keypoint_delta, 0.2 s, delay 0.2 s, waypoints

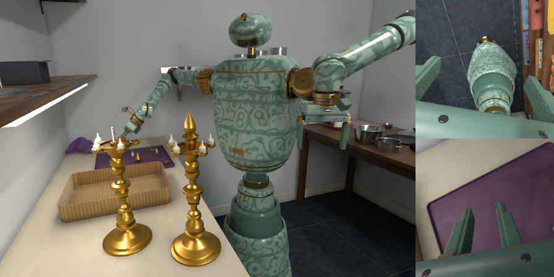R -471 371 1292, -71 71 -5, -7 0 100, 29. L 323 239 711, 0 100 1, -99 0 11, 110. Base. Camera 523, -1 28 96, 100 3 0

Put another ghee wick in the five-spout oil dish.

R508541584494500522507500522 L500500501499499498499500497 B500500500
